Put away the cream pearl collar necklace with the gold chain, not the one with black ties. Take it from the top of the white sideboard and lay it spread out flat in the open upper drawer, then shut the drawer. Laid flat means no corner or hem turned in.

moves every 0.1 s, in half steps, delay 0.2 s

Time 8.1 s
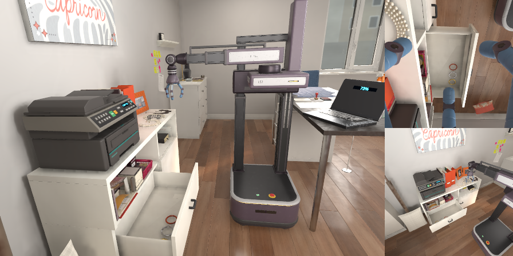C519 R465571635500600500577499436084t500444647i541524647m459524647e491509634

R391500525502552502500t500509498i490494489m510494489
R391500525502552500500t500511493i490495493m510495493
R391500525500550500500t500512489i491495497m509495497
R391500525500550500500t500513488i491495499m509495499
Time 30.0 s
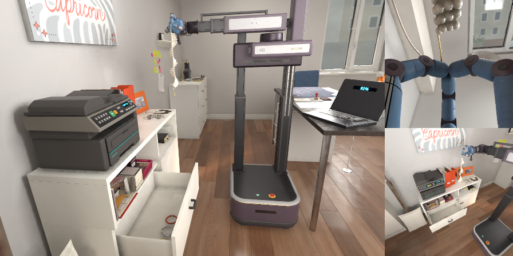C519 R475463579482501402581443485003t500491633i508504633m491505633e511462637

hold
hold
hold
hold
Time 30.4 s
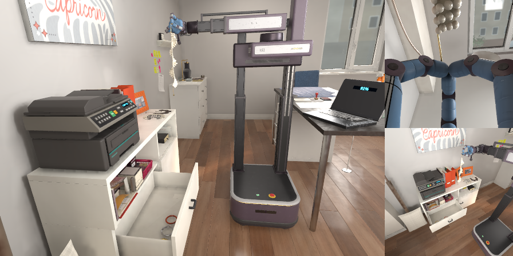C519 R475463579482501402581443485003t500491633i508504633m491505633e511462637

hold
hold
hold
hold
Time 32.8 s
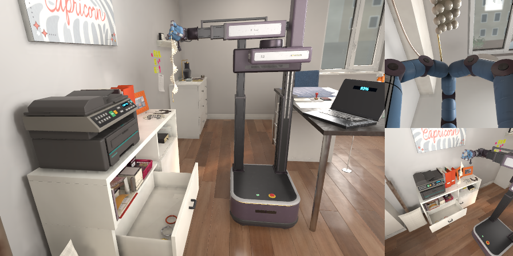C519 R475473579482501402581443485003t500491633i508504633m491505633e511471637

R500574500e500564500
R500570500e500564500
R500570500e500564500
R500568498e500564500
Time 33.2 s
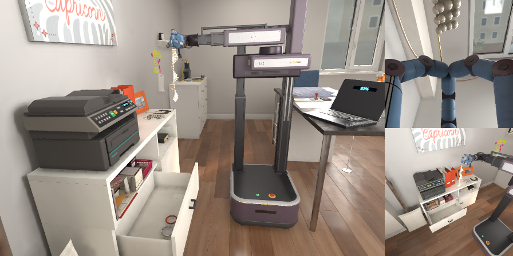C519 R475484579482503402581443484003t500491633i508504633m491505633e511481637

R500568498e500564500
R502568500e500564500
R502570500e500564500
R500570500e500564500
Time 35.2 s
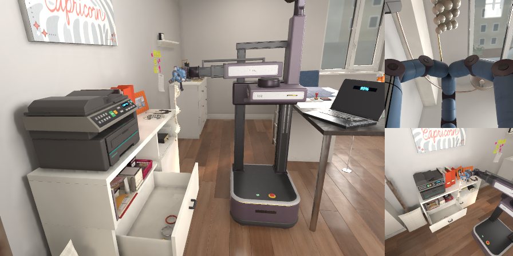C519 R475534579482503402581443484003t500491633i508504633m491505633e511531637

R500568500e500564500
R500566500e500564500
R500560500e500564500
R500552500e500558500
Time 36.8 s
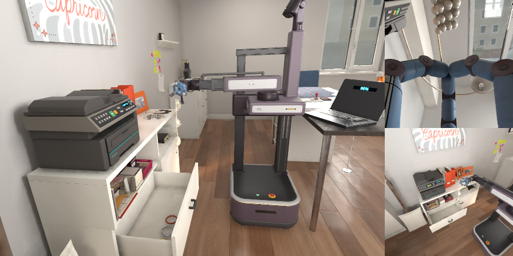C519 R475554579482501402581443485003t500491633i508504633m491505633e511553637

R502506500
R502512500
R500522500e500522500
R500532500e500532500
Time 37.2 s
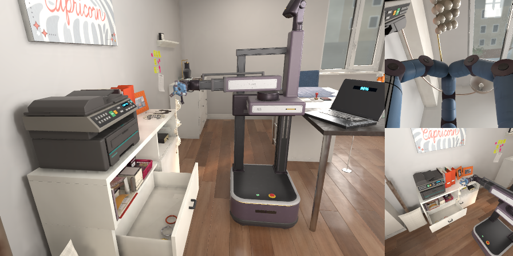C519 R475554579482501402581443485003t500491633i508504633m491505633e511553637

R500542500e500542500
R500552500e500550500
R500560500e500556500
R500568500e500560500
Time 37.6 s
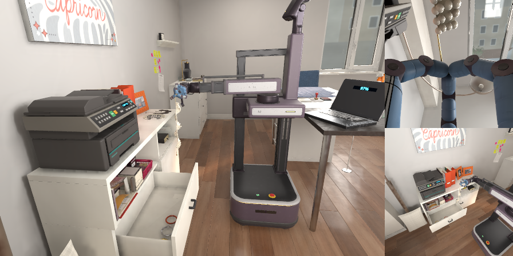C519 R475559579482501402581443485003t500491633i508504633m491505633e511557637

R500576500e500562500
R500576498e500564500
R500574498e500564500
R500572500e500564500
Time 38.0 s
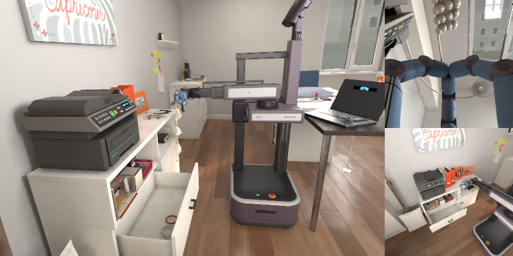C519 R475569579482502402581443484003t500491633i508504633m491505633e511566637

R500570500e500564500
R500568500e500564500
R500568500e500564500
R500568500e500564500
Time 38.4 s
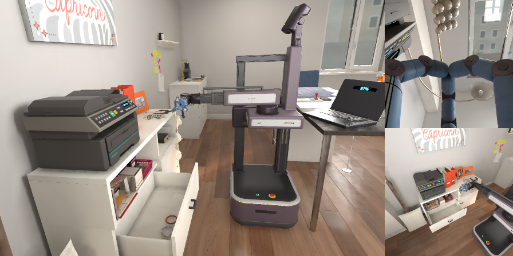C519 R475579579482503402581443484003t500491633i508504633m491505633e511576637

R500568500e500564500
R500570500e500564500
R500570500e500564500
R500570500e500564500
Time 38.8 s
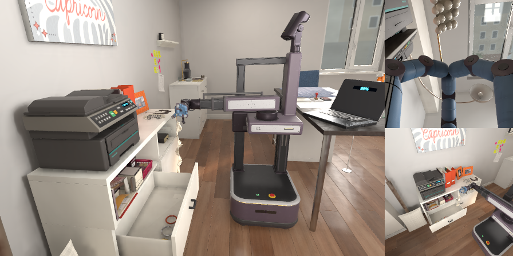C519 R475589579482503402581443484003t500491633i508504633m491505633e511586637

R500570500e500564500
R500568500e500564500
R500568500e500564500
R500568500e500564500
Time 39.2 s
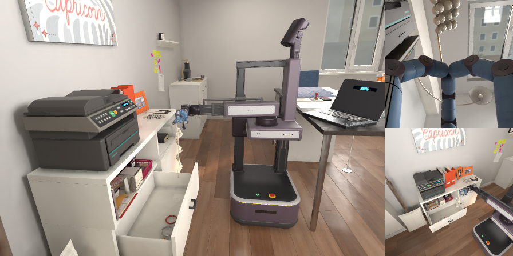C519 R475600579482503402581443484003t500491633i508504633m491505633e511596637

R500568500e500564500
R500568500e500564500
R500570500e500564500
R500570500e500564500
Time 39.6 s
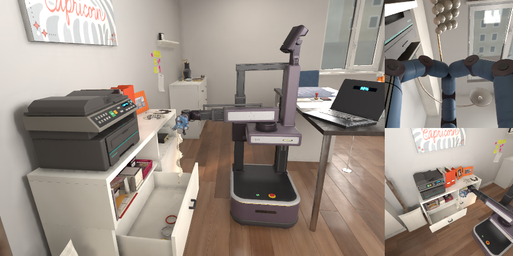C519 R475608579482503402581443484003t500491633i508504633m491505633e511606637

R500572500e500564500
R500568500e500564500
R500570500e500564500
R500568500e500564500
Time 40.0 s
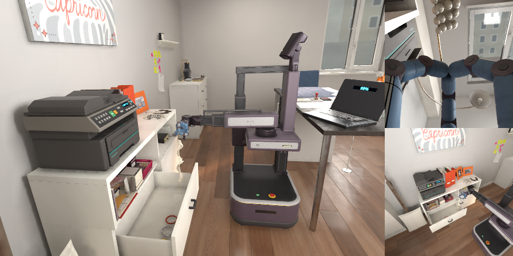C519 R475620579482503402581443484003t500491633i508504633m491505633e511616637

R500568500e500564500
R500570500e500564500
R500568500e500564500
R500566500e500564500
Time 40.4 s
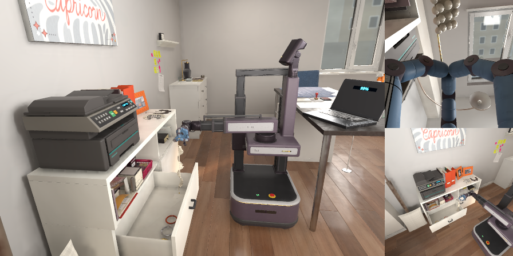C519 R475629579482503402581443484003t500491633i508504633m491505633e511626637

R500562500e500564500
R500554500e500562500
R500546500e500550500
R500534500e500538500
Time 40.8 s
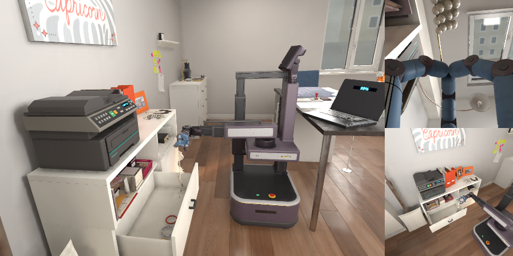C519 R475639579482502402581443484003t500491633i508504633m491505633e511636637

R500522500500500500500e500522500
hold
hold
hold
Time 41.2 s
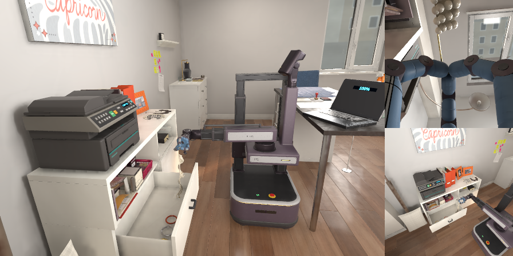C519 R475644579482501402581443485003t500491633i508504633m491505633e511643637

hold
hold
hold
hold
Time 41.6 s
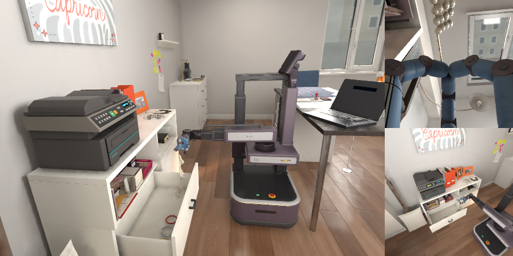C519 R475645579482501402581443485003t500491633i508504633m491505633e511644637

hold
hold
hold
hold
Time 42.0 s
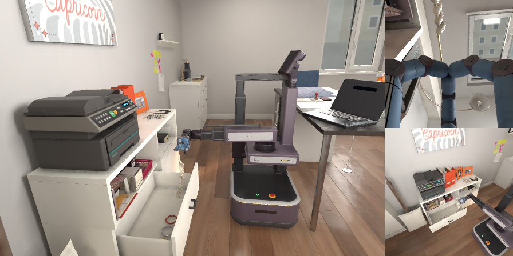C519 R475645579482501402581443485003t500491633i508504633m491505633e511644637

hold
hold
hold
hold
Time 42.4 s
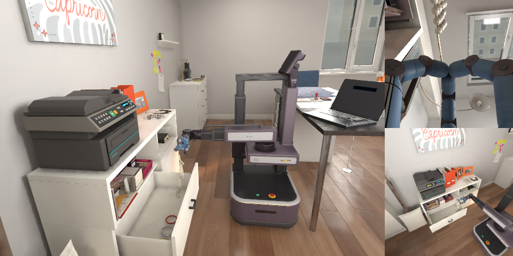C519 R475645579482501402581443485003t500491633i508504633m491505633e511644637

hold
hold
hold
hold
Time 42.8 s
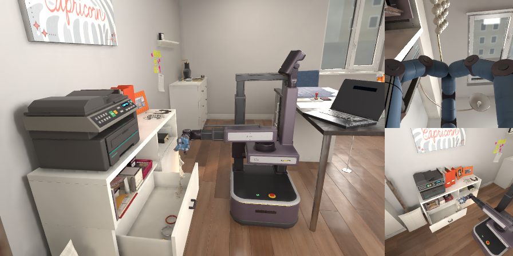C519 R475645579482501402581443485003t500491633i508504633m491505633e511644637

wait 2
R502502498
R502504496502500500500
R502508494504500500500
R502510492
R500510488506500502500
R498512484506500502500
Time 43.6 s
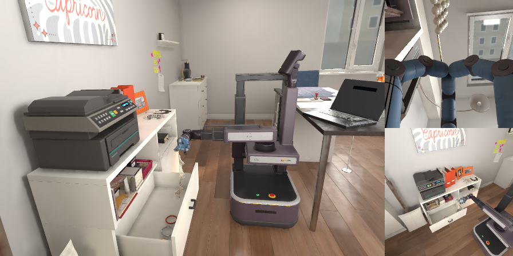C519 R475645578482502402581443484003t500491633i508504633m491505633e511644637

R497510478506500502500
R493512474506500500500
R489512468
R483510464504500500500
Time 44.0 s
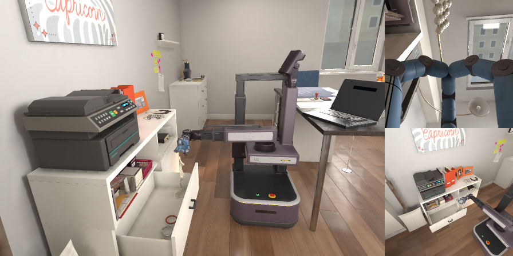C519 R475647576482505402581444482003t500491633i508504633m491505633e511644635

R477508459
R473504455
R465502451502500500500
R459500447
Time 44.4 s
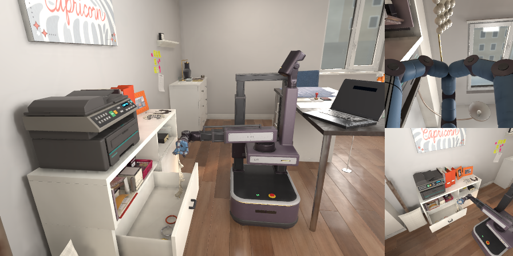C519 R473649571482507402581445481003t500491633i508504633m491505633e509644630

R453500445
R447500445
R441500443
R435500444
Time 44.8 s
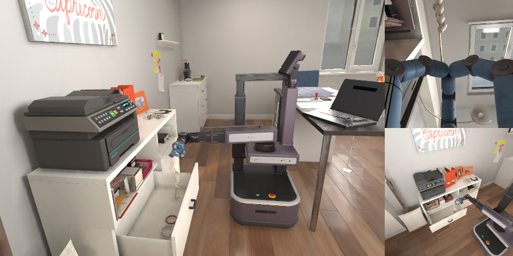C519 R467649563482507402581445481003t500491633i508504633m491505633e503644624

R431500444
R431500446502500500500
R435502448
R443504453504500500500
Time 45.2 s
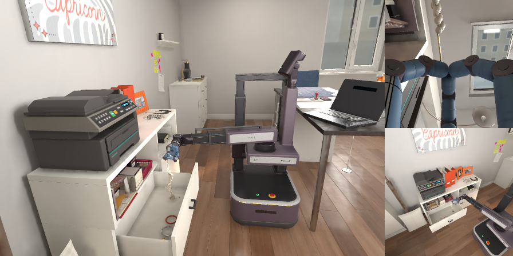C519 R458649555482508402581445481003t500491633i508504633m491505633e494644617

R453508457504500500500
R467512461506500500500
R485514468508500500500
R503518474510500502500
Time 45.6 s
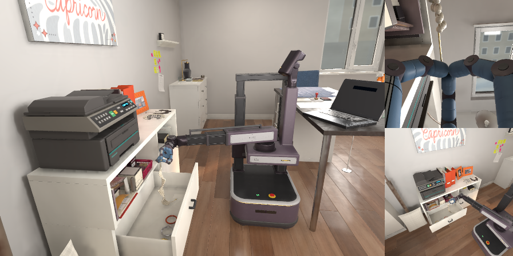C519 R448650547482509402581445480003t500491633i508504633m491505633e484644610

R520520481510500502500
R536522483512500502500
R550524487512500500500
R558526489512500500500
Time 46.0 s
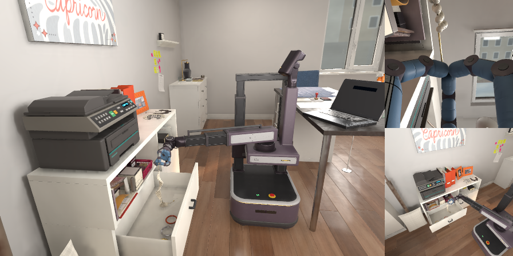C519 R447652543483514402582447478003t500491633i508504633m491505633e483644606

R562524494512500500500
R564522494512500502500
R562520494510500502500
R558518491510498500500
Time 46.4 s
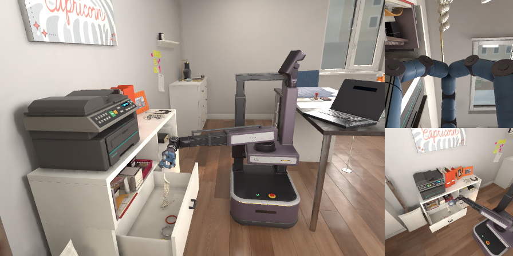C519 R454655541482519403582448475003t500491633i508504633m491505633e491644604

R552514491508498500500
R548512495506498500500
R544512501506500500500
R540512507506500500500
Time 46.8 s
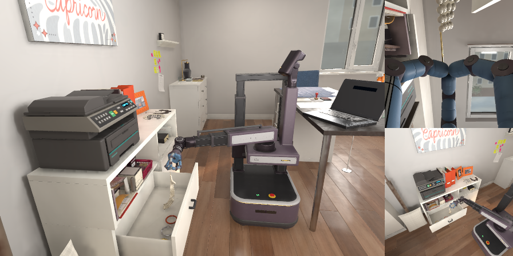C519 R464659540483525405582450472003t500491633i508504633m491505633e499644603

R536516517508500500500
R533518529510498502500
R531524543512498502500
R529528557514498502500
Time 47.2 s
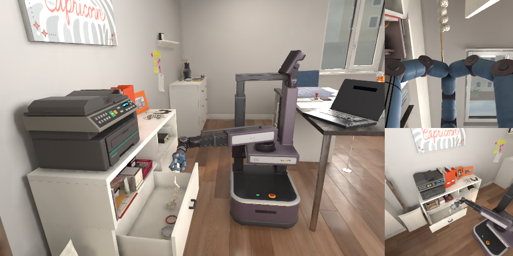C519 R471661540483528405582451471003t500491633i508504633m491505633e506644603

R528534571518498500500
R526538581520498501500
R524542589522498501500
R522544593524498503500
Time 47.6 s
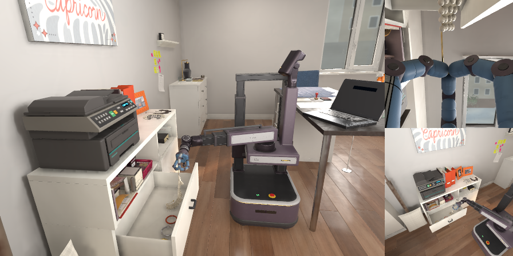C519 R475665548483534408583454468003t500491633i508504633m491505633e510644608

R518544592524498503500
R512544590524496503500
R506542582524496501500
R500540576524496501500
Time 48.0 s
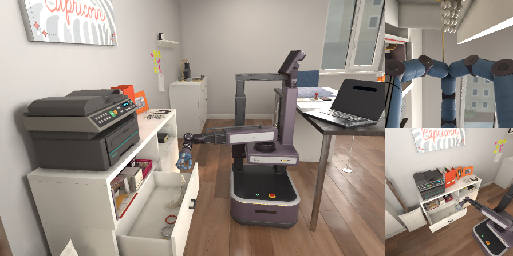C519 R479672562484545412584459464003t500491633i508504633m491505633e514644618

R492538564522496501500
R487538556522496501500
R479538545524496501500
R473540539526496503500
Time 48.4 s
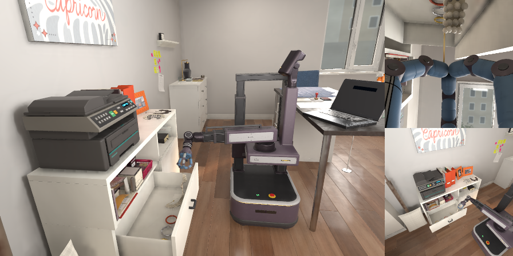C519 R480678574485555418585464461003t500491633i508504633m491505633e514644625

R465542531528496503500
R459544525530494501500
R454548517534494501500
R448550511538492501500
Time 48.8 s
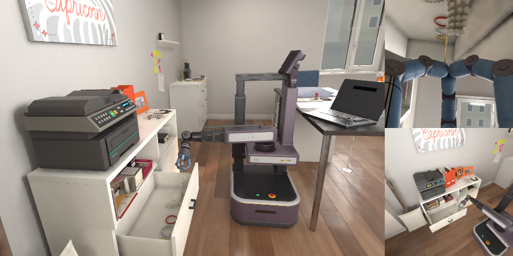C519 R476684581487565426586470458003t500491633i508504633m491505633e509644627

R444554505542492501500
R440552500544490499500
R440550496546490499500
R440546491546490499500
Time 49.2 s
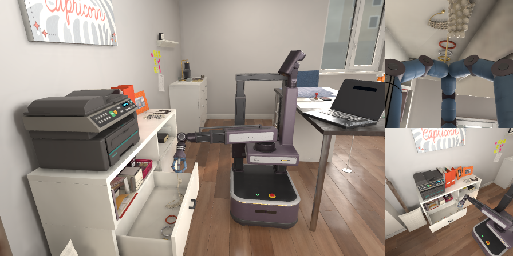C519 R469692583489578439587478457003t500491633i508504633m491505633e500644622

R444542487546488499500
R448536481546488497500
R457530475544488497500
R465524471544490497500
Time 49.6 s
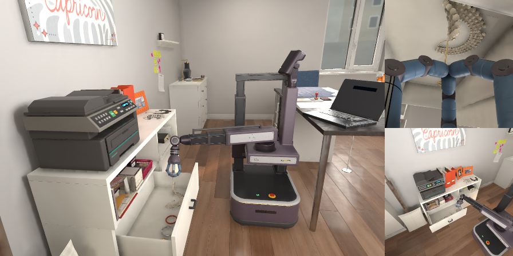C519 R460700583493591459590488457003t500491633i508504633m491505633e489644611

R475518467540490497500
R483512466538490497500
R489508468532490495500
R493504470528492497500
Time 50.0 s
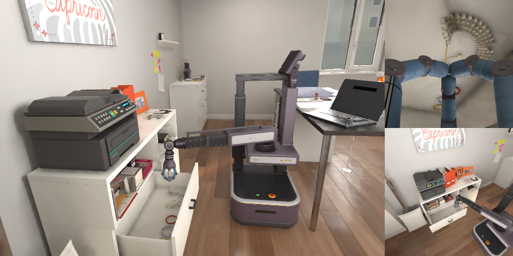C519 R454704580496598480592496461003t500491633i508504633m491505633e480644597

R497502476522494497500
R498502482
R500500488508498498500
hold
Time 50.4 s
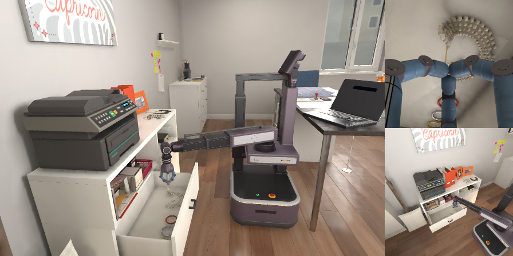C519 R452705576499600496594499465003t500491633i508504633m491505633e477644585

hold
R500500500
hold
hold
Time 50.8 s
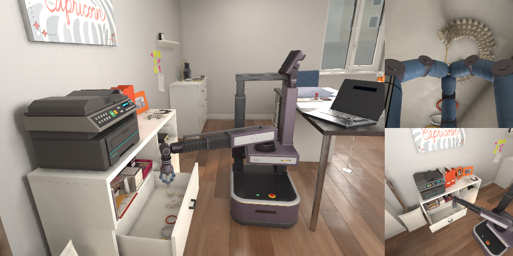C519 R452705575500600500594500466003t500491633i508504633m491505633e476644582

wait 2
R500504500
R500516500e500516500
R500532500e500532500
R500552500e500546498
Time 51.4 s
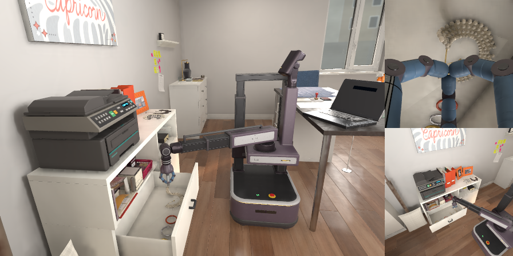C519 R452706575500600500594500466003t500491633i508504633m491505633e476644582

R500568500e500556498
R500574500e500562498
R500576500e500564498
R500576500e500564500
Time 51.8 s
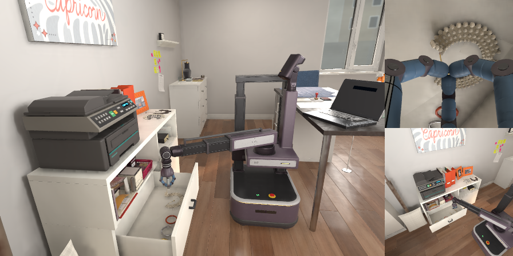C519 R452713575500600500594500466003t500491633i508504633m491505633e476650582

R500576500e500564500
R500574500e500564500
R500564500e500564500
R500548500e500548500
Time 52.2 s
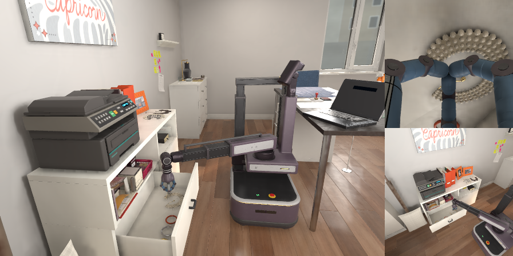C519 R452723575500600500594500466003t500491633i508504633m491505633e476660582

hold
hold
hold
hold
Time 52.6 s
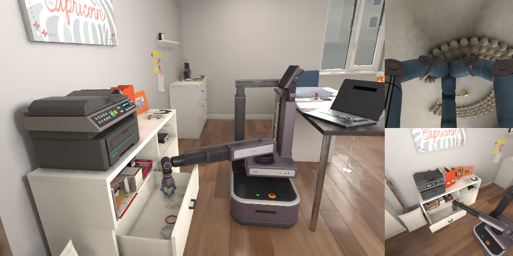C519 R452730575500600500594500466003t500491633i508504633m491505633e476668582

Rt500504497i494497495m507496495
Rt500501499i498499499m502499499
Rt500499500i501500500m499500500
Rt500499500i501501500m499501500
Rt500498500i502502500m498501500
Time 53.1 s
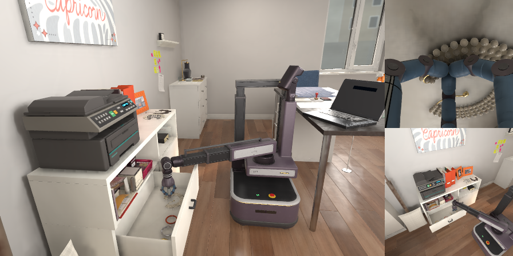C519 R452730575500600500594500466003t500490633i508504633m491505634e476668582

Rt500497500i503502500m498501500
Rt500494500i505503500m495503500
Rt500493500i507504500m494504499
hold
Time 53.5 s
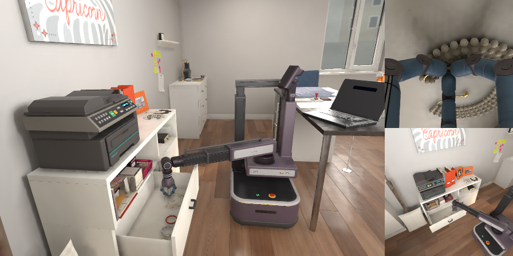C519 R452730575500600500594500466008t500488633i510506633m489506634e476668582

hold
hold
hold
hold
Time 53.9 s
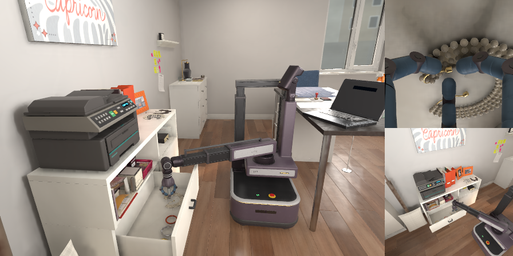C519 R452730575500600500594500466021t500482633i516509633m484509633e476668582

hold
R500496500
R500486500e500486498
R500468500e500470498
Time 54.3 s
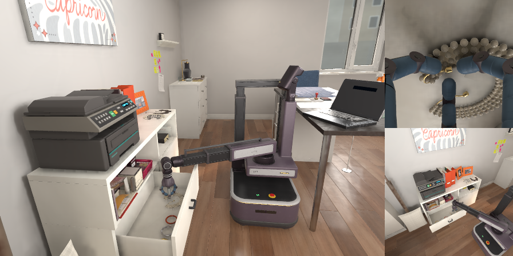C519 R452730575500600500594500466022t500482633i517509633m484510633e476668582

R500450500e500454498
R500432500e500442498
R500422500e500438500
R500422500e500436500
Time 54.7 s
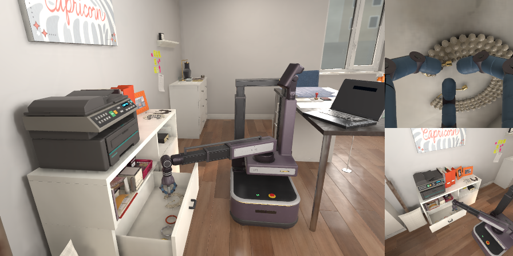C519 R452726575500600500594500466022t500482633i517509633m484510633e476665582

R500424500e500436500
R500424500e500436500
R500424500e500436500
R500428500e500436498
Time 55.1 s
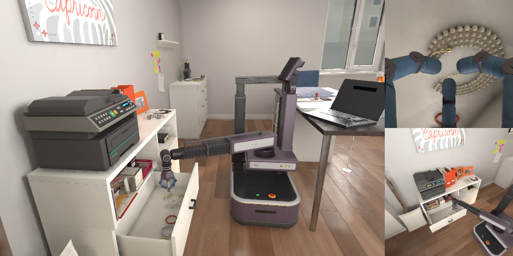C519 R452715575500600500594500466022t500482633i517509633m484510633e476655582

R500440500e500440498
hold
hold
hold
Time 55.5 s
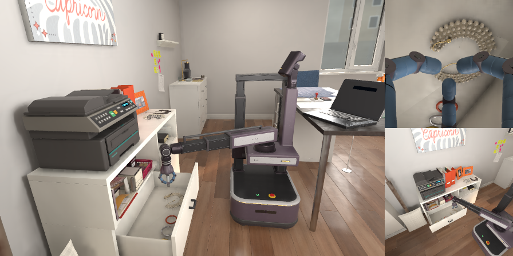C519 R452705575500600500594500466022t500482633i517509633m484510633e476645582

hold
hold
R502498492502502506500t500495500i504502500m496502500
R504498484504504514500t500490500i508505500m491505500
R507496474507506522500t500488501i510506500m490506500
